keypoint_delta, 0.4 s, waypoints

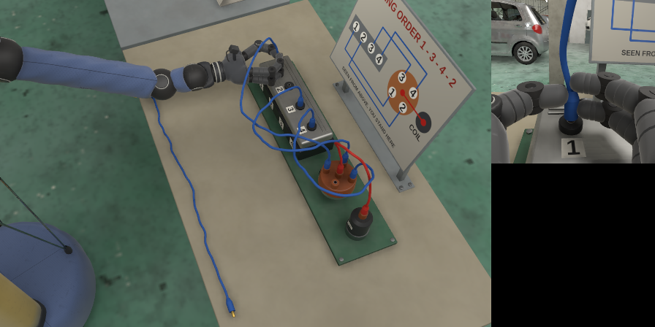R 95 1119 1042, 96 -1 27, 27 0 -96, 4, tips 0 -16 158, 15 5 160, -15 14 159. Base. Camera 1251, -1 85 52, 100 1 0

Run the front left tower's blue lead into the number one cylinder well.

R500513500502499495499499504t500518489i500487492m500486493 B500500500
